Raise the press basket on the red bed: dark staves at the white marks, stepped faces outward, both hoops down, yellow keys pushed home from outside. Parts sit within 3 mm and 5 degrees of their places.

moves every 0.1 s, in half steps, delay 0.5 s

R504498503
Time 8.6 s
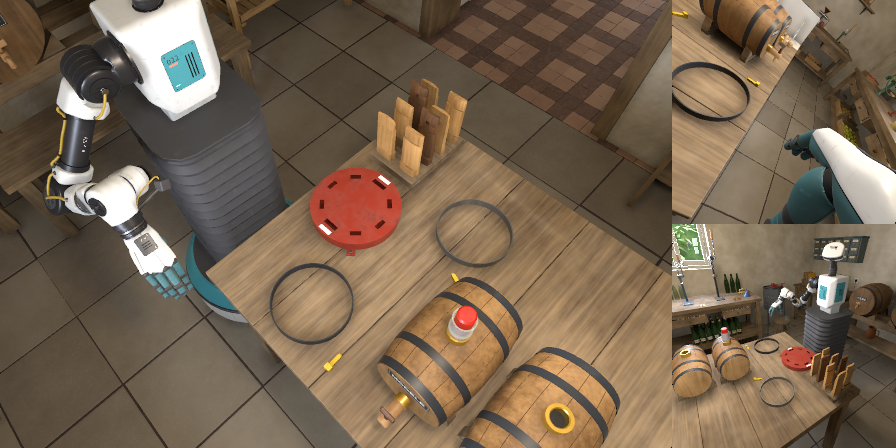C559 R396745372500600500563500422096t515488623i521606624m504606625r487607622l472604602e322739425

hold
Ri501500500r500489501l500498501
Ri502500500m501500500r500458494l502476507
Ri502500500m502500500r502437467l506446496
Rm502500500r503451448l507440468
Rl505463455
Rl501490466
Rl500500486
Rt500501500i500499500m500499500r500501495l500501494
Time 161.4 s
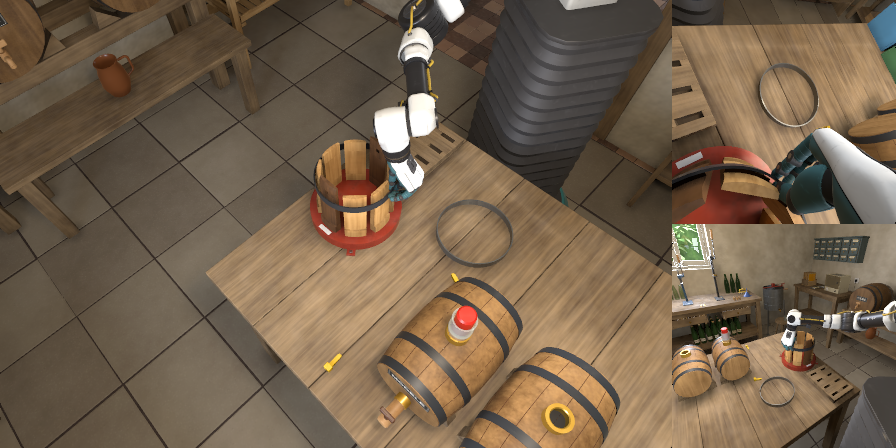C559 R527748427461592507587540469000t516540624i523554627m504553626r488546621l473549609e547685504

R504504503506500513500t501518493i497485494m501494497
R504510500508502512500t501522492i498488496m501496498
R507520501511502513500i499489496
R504524500510502515500m500494497
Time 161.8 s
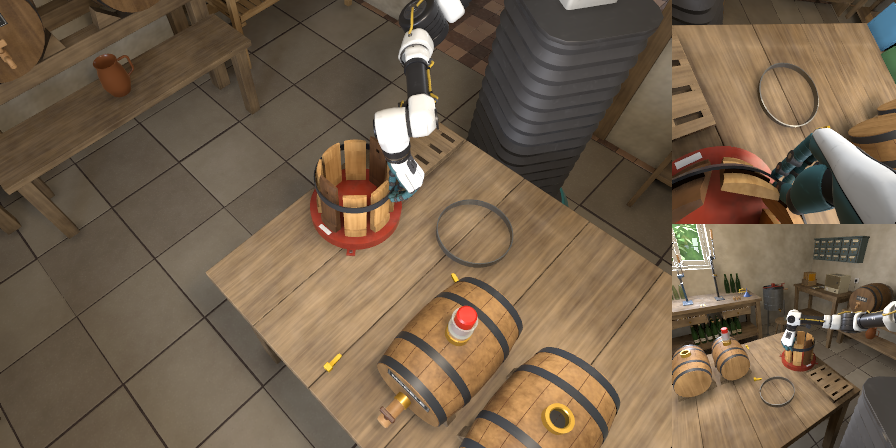C559 R527749427461592507587539469000t516540624i523554627m504553626r488546621l473549609e547685503

R507530501510502515500
R505534502510502515500
R505538502508502512500
R505540502507502510500
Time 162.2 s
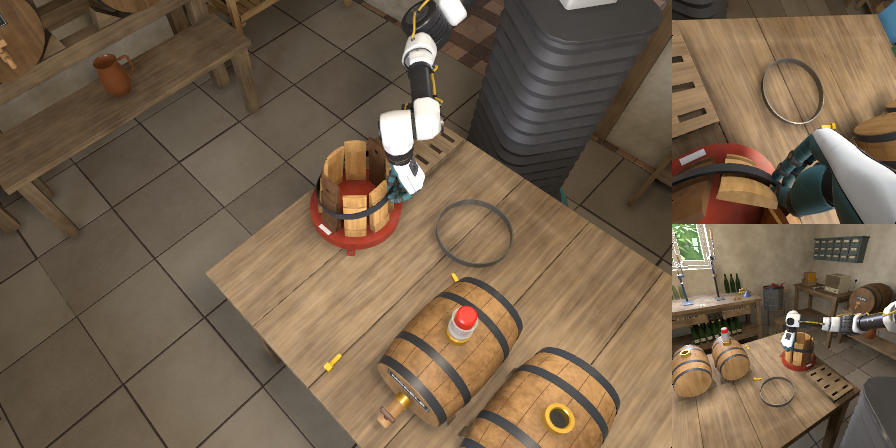C559 R526750427456589510584545470005t516534626i522553626m504554626r488545621l473549609e550689502

R503538501
R503536501503500505500
R502532504
R504528503t500524491
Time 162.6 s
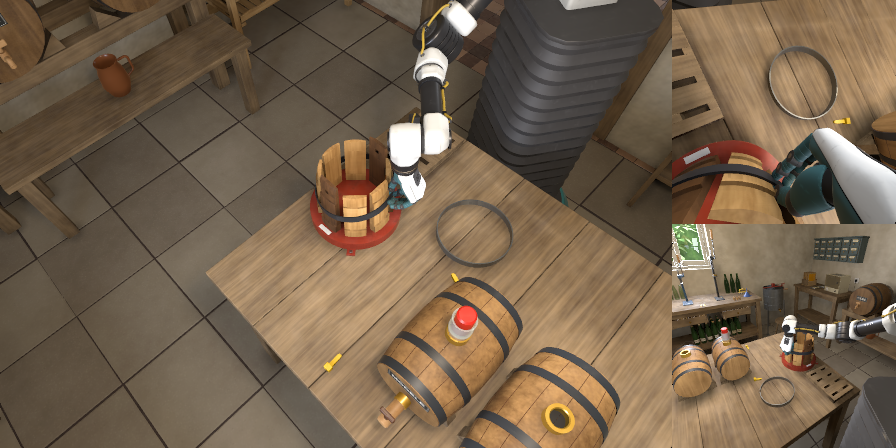C559 R527757427449584516579554472005t516534626i522553627m504554626r488545621l473549609e557696498

R502518504
R501510502
R501504502
R504500503
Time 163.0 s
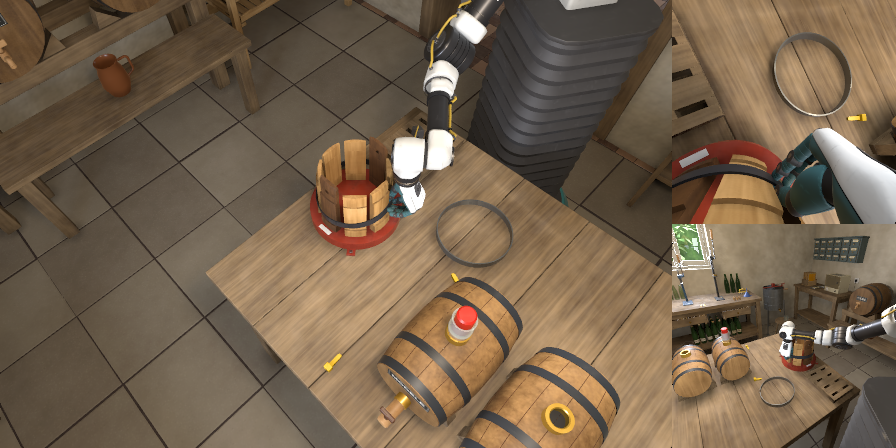C559 R527765427446582519577557473005t516534626i522553627m503554626r488545621l473549609e564700493

hold
R504496503
Rt498522492
hold
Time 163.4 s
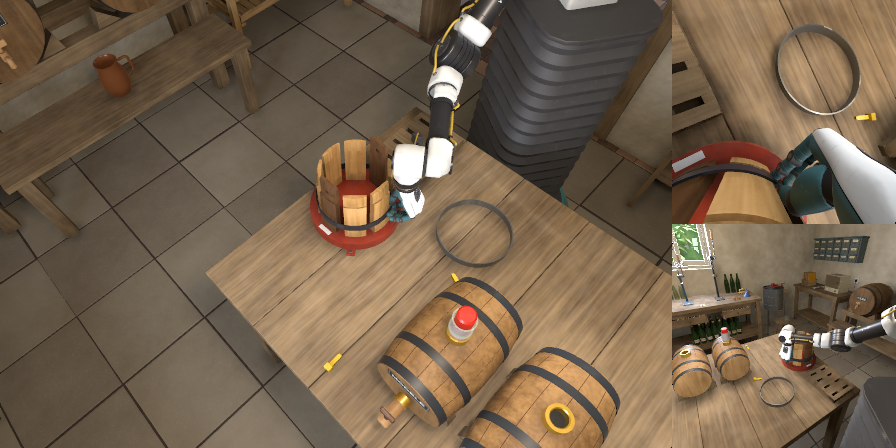C559 R527770427445582519577558473003t517536625i522554627m503554626r488545621l473549609e567701492

hold
R502498504499500498500t499511496i499494498m500497499
Rt500500499i500501500m500500501
Rt500498500i500502500m500503500r500502500l500502500
Rt500496500i500506501m500505500r500505500l500505500
Rt500496500i500508500m500507500r500510500l499512501
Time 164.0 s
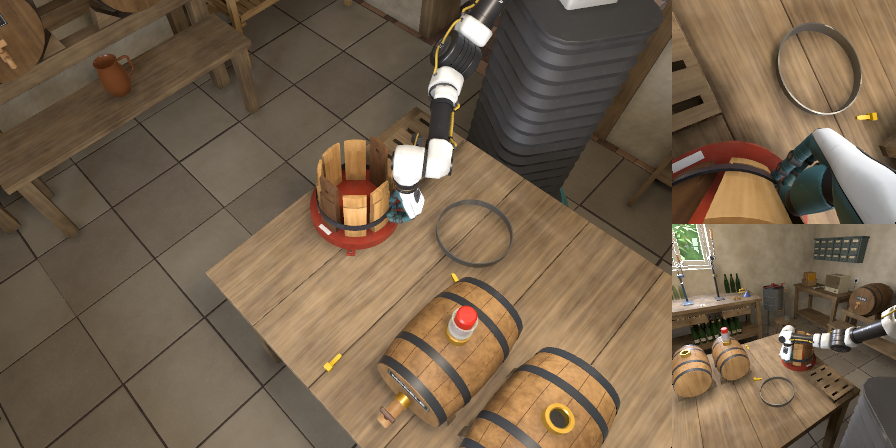C559 R527771427445582519577558473003t517536625i522554627m503554626r488545621l473549609e567701491

R503496501501500502500t499498499i499506499m500504499r500507500l499510500
Ri499501498m501501499r500509501l500505499
Ri499498499l501502499
Rt499500500
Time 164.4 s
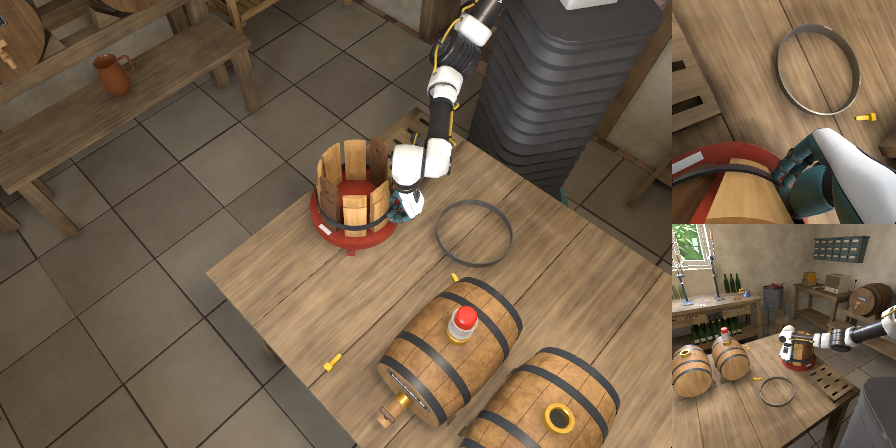C559 R527771427446582518578557473006t516534625i522556627m503555626r488546621l473550609e566701492

Rt499500500i500498500m500499500l500501500
R501486502t498500500
R501468502
R512460496t498500500
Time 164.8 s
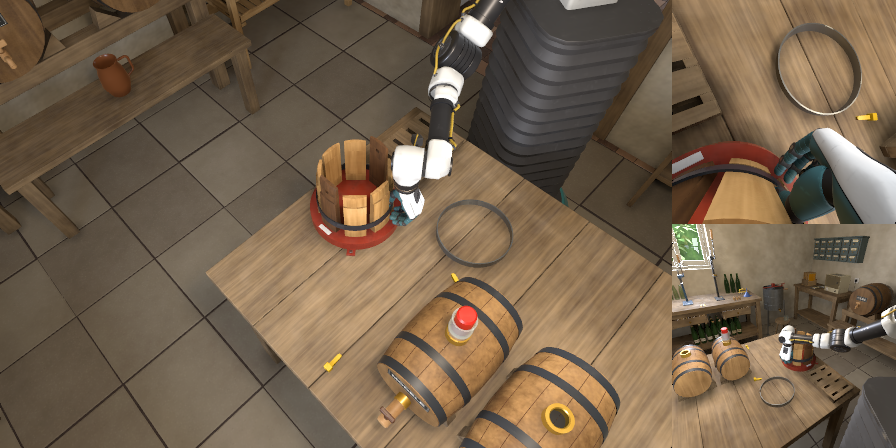C559 R527771427446582519577558473013t516532624i521561626m504559625r488557621l472560609e567701491

R532464488t498500500
R549476482
R552482479t500502500
R539486485t501503500
hold
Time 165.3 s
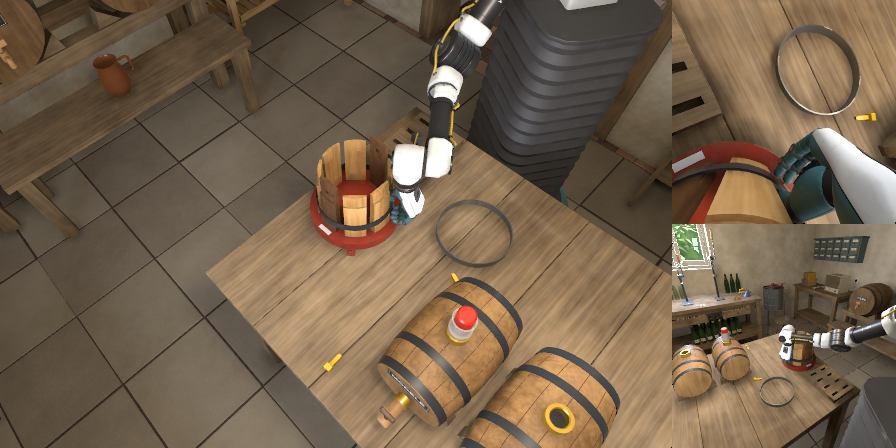C559 R527769427446582519577558473011t516533624i521559626m504558625r488559622l472561609e566701492

R506494499
R501496502
hold
R505496502t500493500i500506500m500507500r500506500l500507500
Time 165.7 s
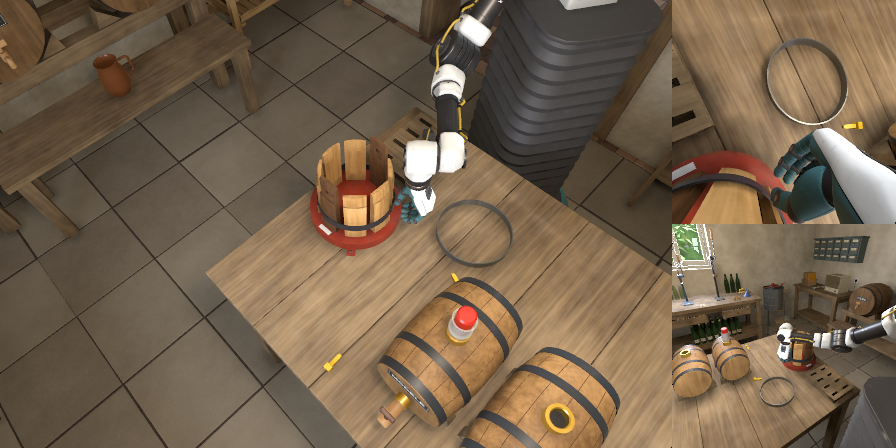C559 R534764424446582519577558473011t514533624i521559626m504558625r488559622l472561609e567702492

R521498501500496496500t500492500i500507500r500507500
R542502499500490491500m500506500l500506500
R570506497501484484500
R591508495500478478500
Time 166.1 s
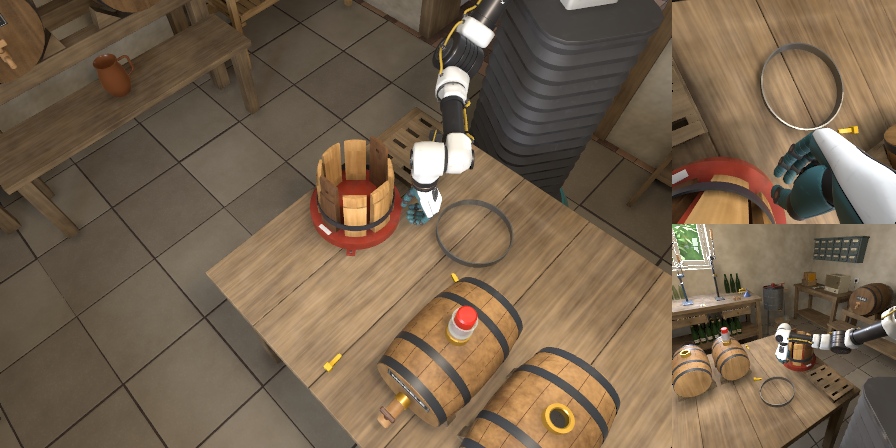C559 R536764423446582519577558473008t515535624i521559626m504558625r488559622l472561609e569702491

R605508495499476476500
R607508496499474476500
R610508497500474473500
R612508496500474473500
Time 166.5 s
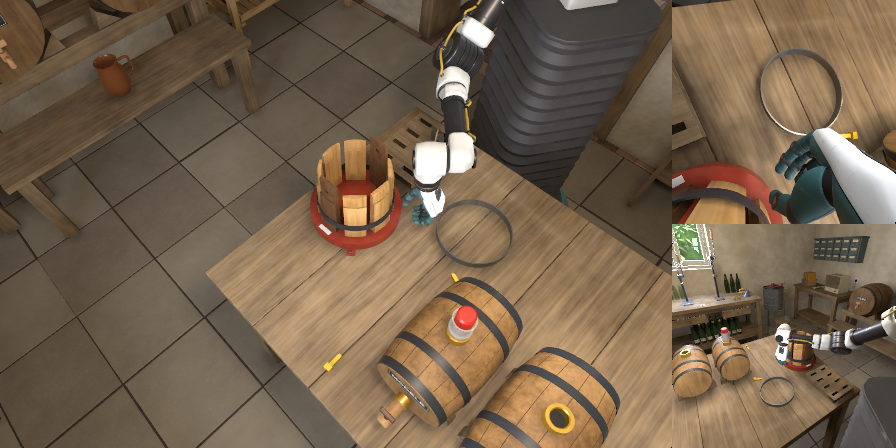C559 R540764423447583517579555475022t515528624i521565625m504565625r488565622l472568609e569703492

R610508497498476474500
R608508497498476474500
R609508499497474472500
R609506499498474474500
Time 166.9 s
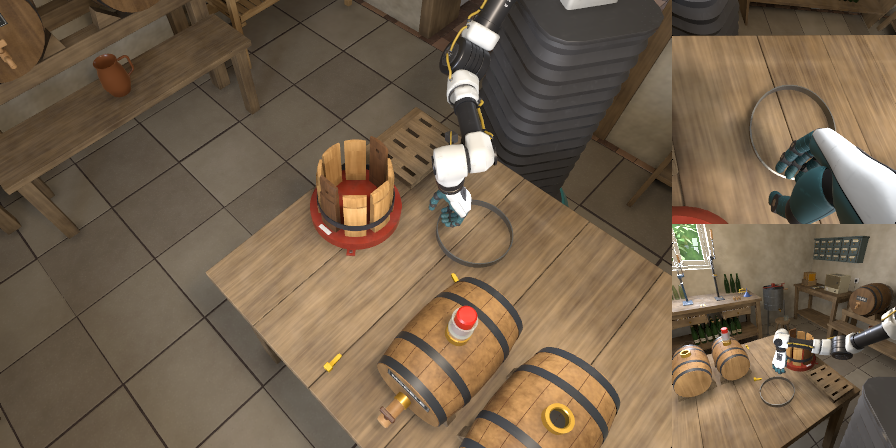C559 R556766421457589511589545486023t515528624i521565626m504566625r488566622l472568609e574707493

R606508501498476474500
R598514500499478476500
R567528500499484485500
R538540499500492491500
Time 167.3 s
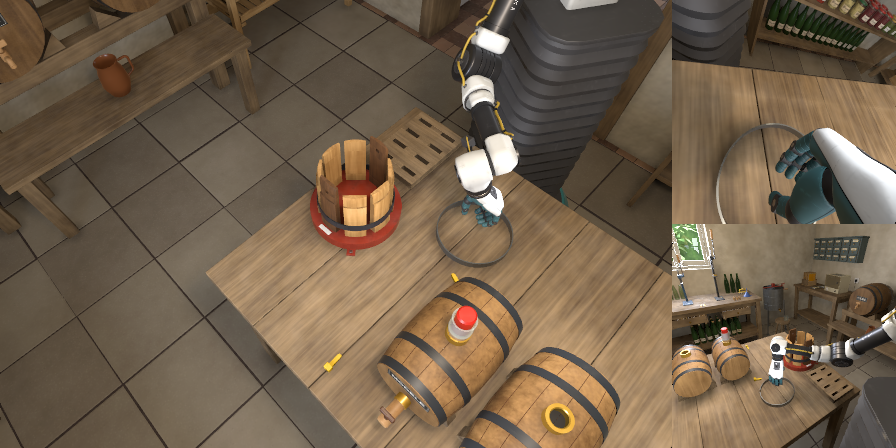C559 R581769420474596503596526504023t515528624i521565626m504566625r488566622l472568609e583711492

R512540501
R504534503
R501518502
R501506502
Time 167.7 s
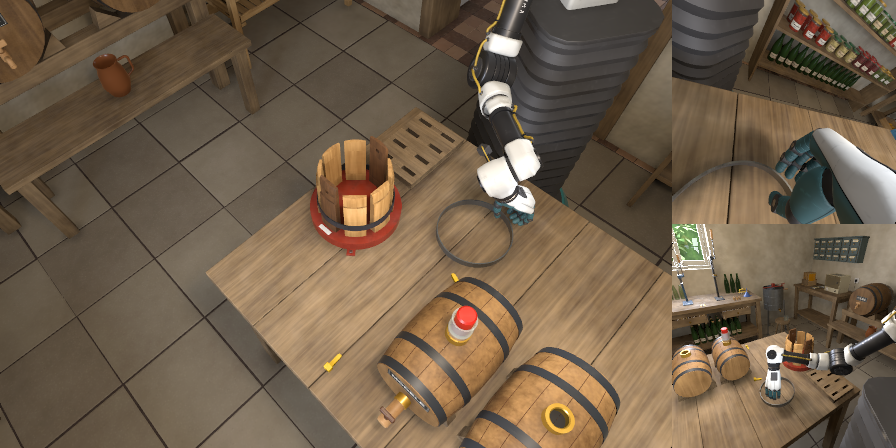C559 R600771420489599499598511519023t515528624i521565626m504566625r488566622l472568609e592714489

hold
hold
hold
R501512502t500504500i500494500m500495500r500495500l500495500
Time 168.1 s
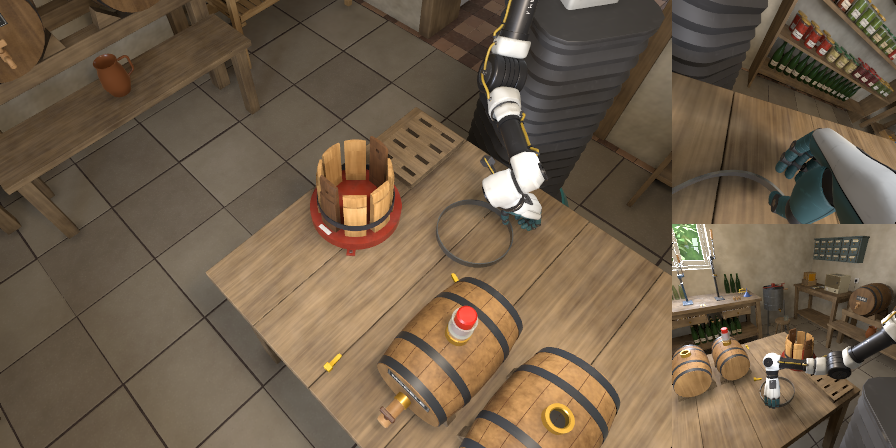C559 R607780420495600499597505524023t515528624i521565626m504566625r488566622l472568609e597714487

R503526501
R503532501t500504500i500494500m500495500r500495500l500495500
R503524501498500501500t500503500i500494500m500495500r500494500l500495500
R503512501t500503500i500494500m500495500r500495500l500495500
Rt500503500i500494499m500495500r500494500l500495500
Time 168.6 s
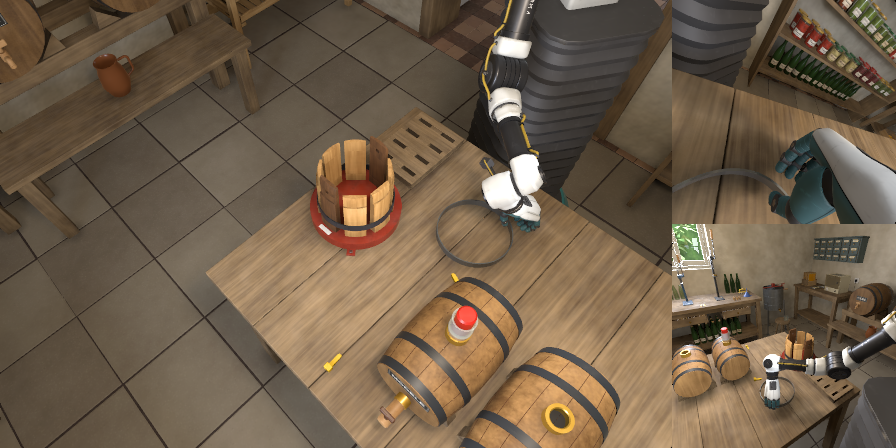C559 R607781419495600499597505524023t515528624i521565626m504566625r488566622l472568609e597714486

R499500503t500504500i500494499m500495500r500494500l500495500
Rt500504500i500496500m500495500l501495500
Rt500504500i499500500m500496500l501496500
Rt500504500
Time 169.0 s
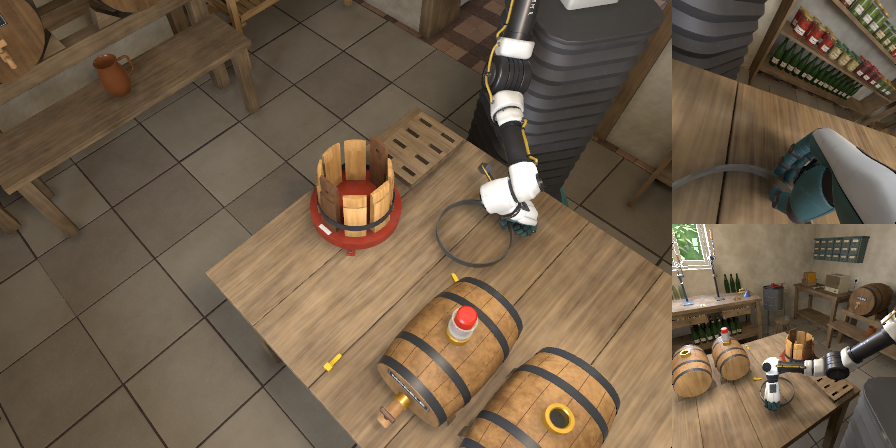C559 R607786419495600499597505524013t515532624i521559626m504560625r488560622l472563609e599713484

Rt501511497i499492497m500498499r500495500l500495500
Rt503522491i499484494m500494497
R503496501497500508500t504530484i498479491m501491495
R504490503496500515500
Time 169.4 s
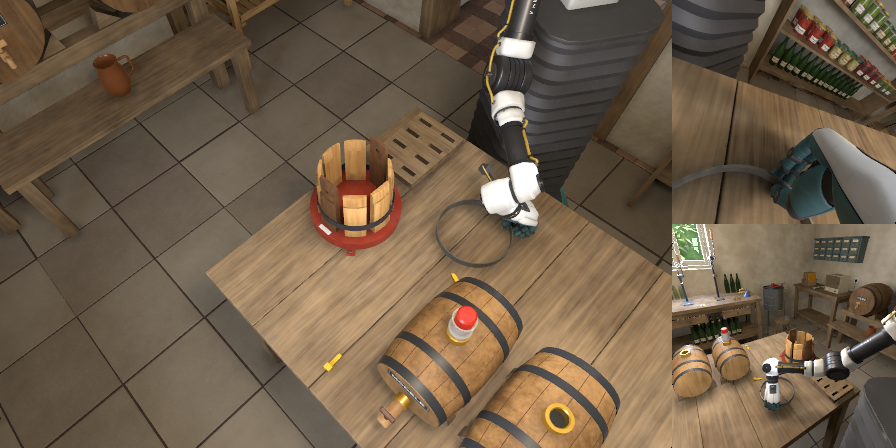C559 R608787419495600498597505524002t515536624i522553626m504553625r488552622l472555609e599713484

R506482504494500523500t503530484i497479490m501490495
R506476504494500528500t503530485
R508474503493500530500
R508476503493500530500
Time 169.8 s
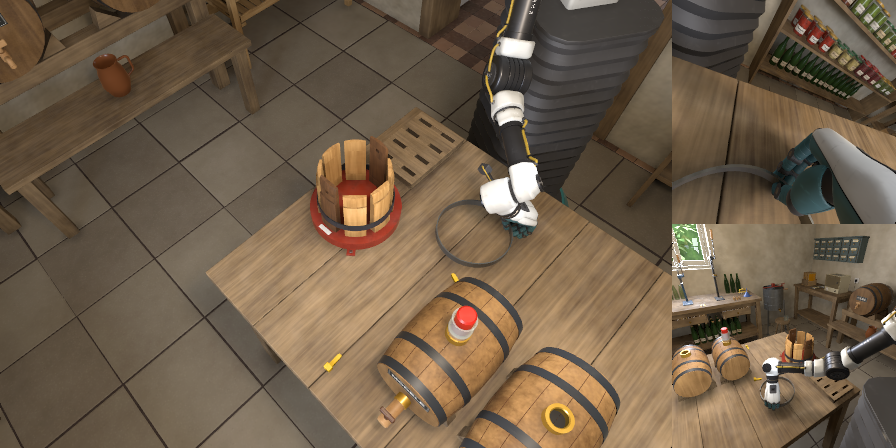C559 R607787419495600498597505524000t515539624i521552626m504552625r488549622l472551609e599713484

R508478503492500529500
R506478504494500523500t503533484i498480491m501491496
R504484503496500515500
hold
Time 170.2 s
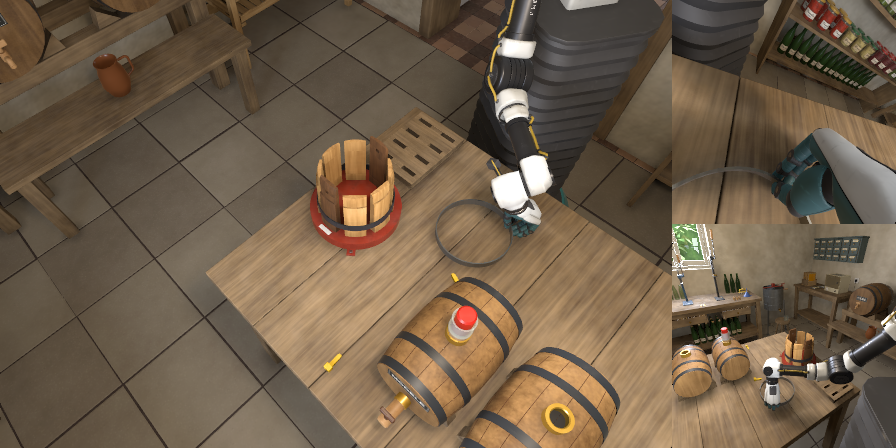C559 R607785419482598495595519523000t516539624i521551626m504550625r488547622l472549609e603716489

hold
hold
hold
R501494502t505532484m500491495
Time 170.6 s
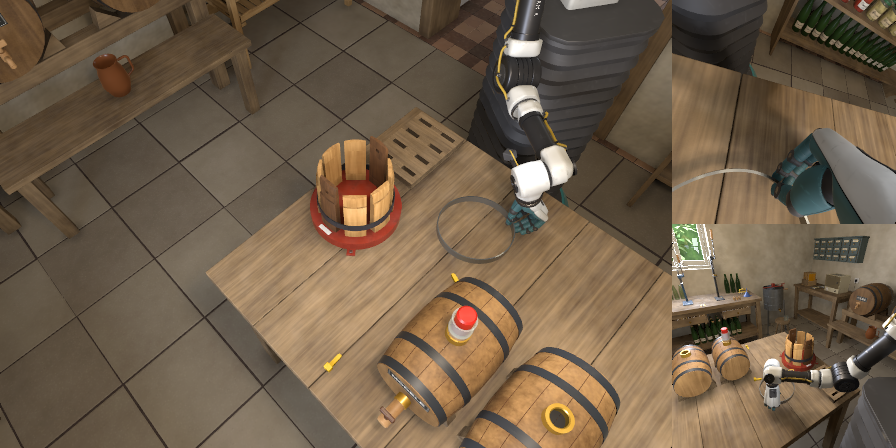C559 R608781420465593491590536522000t516538624i521551626m504551625r488547622l472549609e609719493

R501494502500500504500i499485494
Rt504533484
Rt502533483
Rt499533483i492485493m502493496
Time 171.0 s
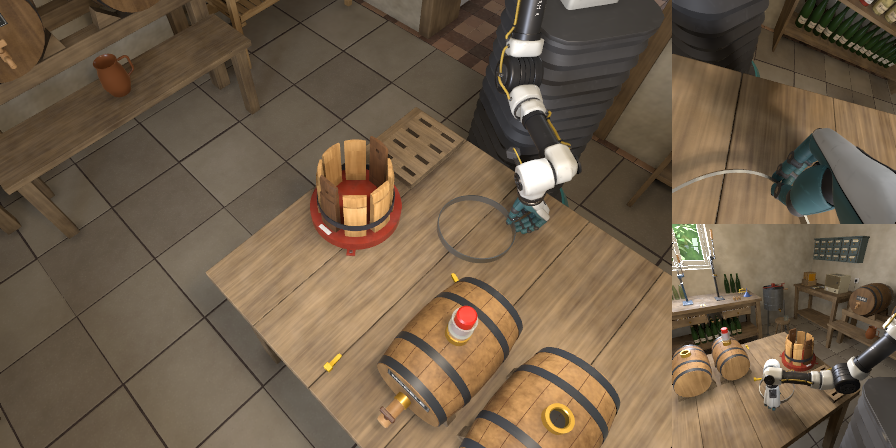C559 R608780419463592491590538522000t516538624i521551626m504551626r488547622l472549609e610719493

Rt499534482m502491495r500498499
hold
hold
hold
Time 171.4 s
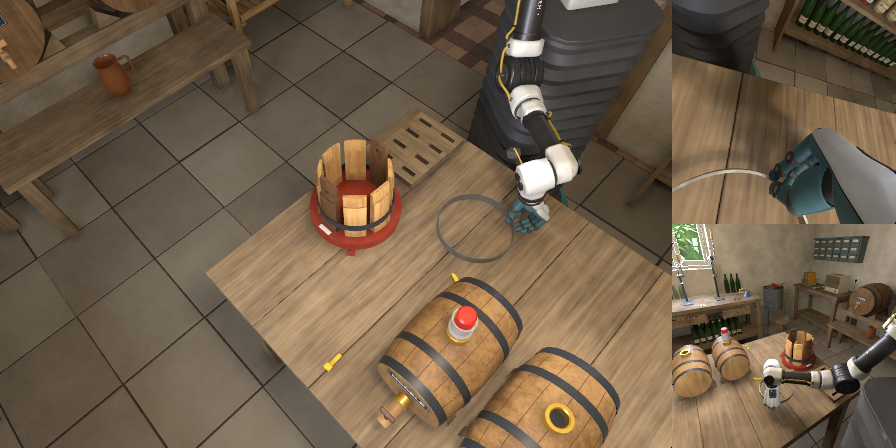C559 R608780419462592491589539522000t518537625i527550626m503550625r488547622l472549609e610719493

R494484496494504501500
R483470488490510498500
R464448478489520496500
R450432471489528496500
